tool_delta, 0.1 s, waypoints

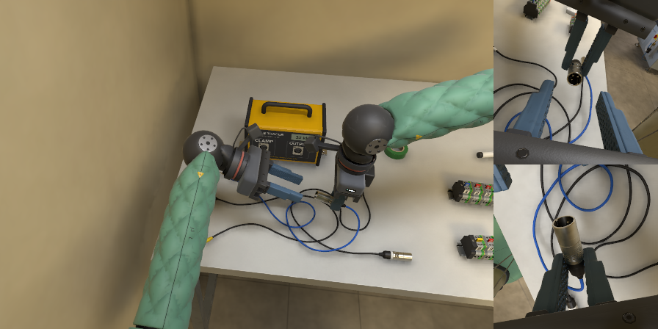R 195 650 488, -8 100 2, 18 0 98, 18. L 108 626 502, 92 35 -16, -12 -13 -98, 45. Camera 775, 0 74 67, 100 -1 0

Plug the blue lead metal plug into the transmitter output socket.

R500501499500500501483 L501499500
